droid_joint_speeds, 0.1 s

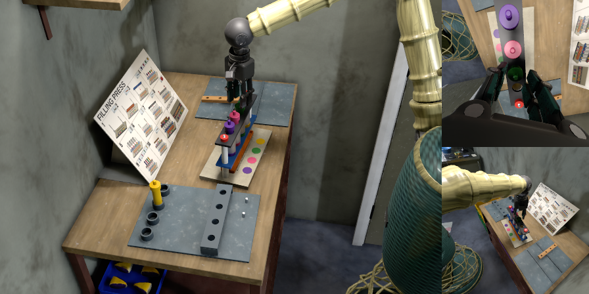R joints 161 21 18 102 -28 -68 -39, 690 -241 236, 1 -1 -100, 88 -47 1, 41. Torso joints 476. Camera 405 997 1140, 21 -72 -66, -97 -25 -3

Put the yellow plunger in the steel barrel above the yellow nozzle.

[-0.10, -0.14, 0.11, -0.19, 0.10, -0.09, 0.03, 0.64, 0.000]
